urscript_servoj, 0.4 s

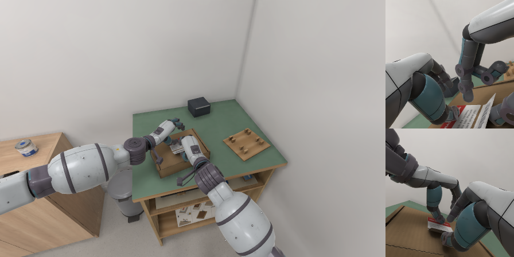R joints 14 16 -31 115 -16 -36 42, 648 19 957, 62 31 -72, 74 8 67, 14, tips 21 32 153, 24 78 155, 8 55 90. L joints 60 47 -79 102 -30 -19 99, 730 38 964, 51 -44 -74, -64 39 -67, 46, tips 21 -26 153, 30 -93 155, 6 -93 155. Torso joints 560. Base. Head -3 42. Camera 122 -4 1547, 74 -4 -67, -5 -100 0
servoj([0.2437, 0.2748, -0.5333, 2.0105, -0.2824, -0.6296, 0.7397]) # right
rq_move(224) # right
set_thumb([0.021, 0.032, 0.153]) # right
set_index([0.024, 0.078, 0.155]) # right
set_middle([0.008, 0.055, 0.090]) # right
servoj([1.0523, 0.8151, -1.3849, 1.7829, -0.5163, -0.3320, 1.7274]) # left
rq_move(156) # left
set_thumb([0.021, -0.026, 0.153]) # left
set_index([0.030, -0.093, 0.155]) # left
set_middle([0.006, -0.093, 0.155]) # left
set_torso([0.560])
set_base([0.000, 0.000, 0.0000])
set_head([-0.0512, 0.7317])

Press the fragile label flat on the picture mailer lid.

servoj([0.2483, 0.2743, -0.5333, 2.0097, -0.2803, -0.6310, 0.7391]) # right
rq_move(221) # right
set_thumb([0.022, 0.030, 0.154]) # right
set_middle([0.008, 0.054, 0.093]) # right
servoj([1.0482, 0.8135, -1.3820, 1.7815, -0.5206, -0.3312, 1.7285]) # left
rq_move(128) # left
set_thumb([0.022, -0.013, 0.154]) # left
set_middle([0.006, -0.093, 0.154]) # left
set_base([0.000, 0.000, 0.0005])
